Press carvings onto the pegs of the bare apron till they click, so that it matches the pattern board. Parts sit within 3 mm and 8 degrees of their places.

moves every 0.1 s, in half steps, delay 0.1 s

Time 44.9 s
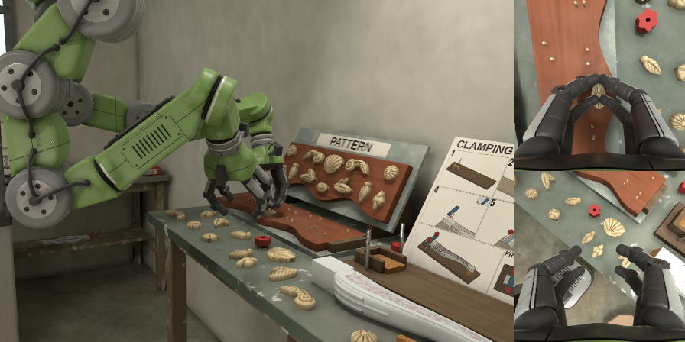C510 R495560485519583553594500467049t518467647i518532647m482532647r482468647e417547446 L511578564517593468410502457000t518505647i518493647m482493646r482508646e432525552

Lt500496498i500507497
hold
Lm500505499
L495530499t500496498i500506497r500492498
L490502499497502502500t500503499i500499498m500498500r500499499
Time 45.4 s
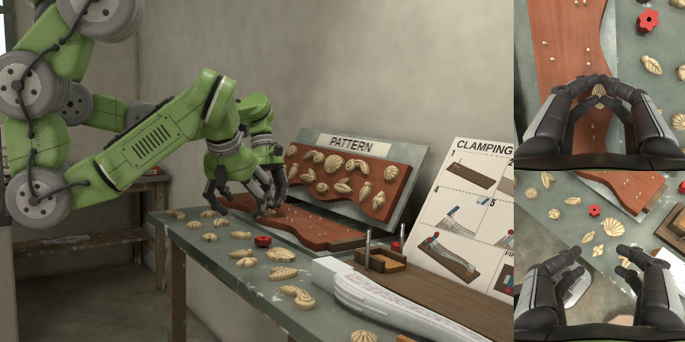C510 R495560485519583553594500467049t518467647i518532647m482532647r482468647e417547446 L511578564517593468410502457000t518506647i518494647m482494646r482509646e432526552

L482470501499504503500t500516500i500486500m500486501r500511501
L460448503510514501500t500523500i500477500m500480500r500522501
L430442504522528501500t500520500r500520501
L404468503531538505500m500488500
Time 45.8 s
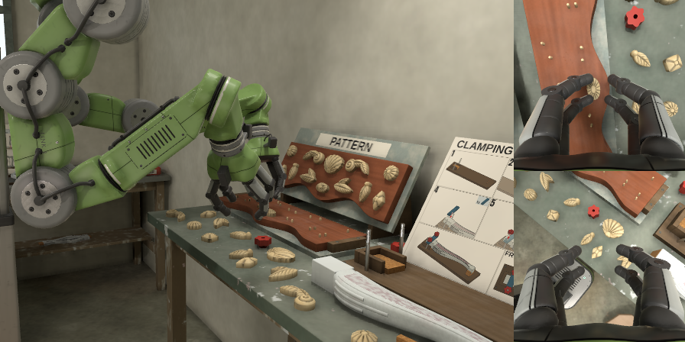C510 R496560486518583553594500467049t518467647i518532647m482532647r482468647e418547446 L503570566513596474406504467035t518526647i518476647m482476647r482523647e426523549

L396498505535544508500
Re502498499 L400528507534544510500e436538466
L411546510529538511500r500501500
L435558508519526509500t500499500i500501500
